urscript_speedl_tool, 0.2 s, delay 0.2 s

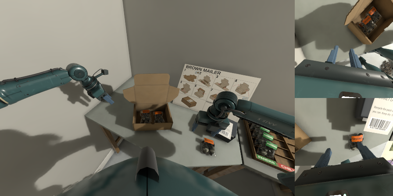R 281 459 248, 0 100 -1, 96 0 -27, 82. L -210 383 397, 35 92 19, 56 -4 -83, 35. Base. Head 0 43. Camera 560, 0 68 73, 100 0 0

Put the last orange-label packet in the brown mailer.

speedl(in_tool([-0.015, 0.040, 0.017, -0.03, 0.03, 0.04]), a=5) # right
rq_move(64) # right
speedl(in_tool([0.000, 0.000, 0.000, 0.00, 0.00, 0.00]), a=5) # left
rq_move(173) # left
set_base([0.000, 0.000, 0.00])
set_head([0.00, 0.00])
